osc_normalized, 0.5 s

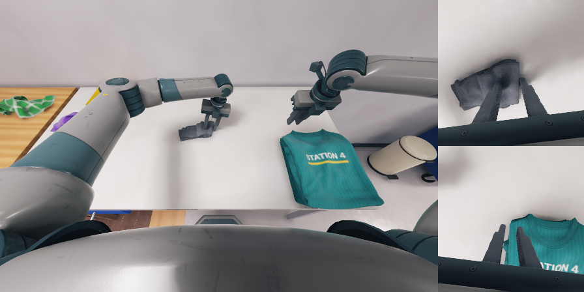R 536 -310 974, 25 0 -97, 1 -100 1, 24. L 626 47 822, 0 24 -97, 1 -97 -24, 40. Base. Head 0 57. Camera 125 -2 1427, 54 0 -84, 0 -100 0

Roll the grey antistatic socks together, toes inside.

[0.000, 0.000, 0.000, 0.000, 0.000, 0.000, 0.62, 0.000, 0.022, -0.007, 0.004, 0.002, 0.000, 0.56, 0.000, 0.000, 0.000, 0.000, 0.000]
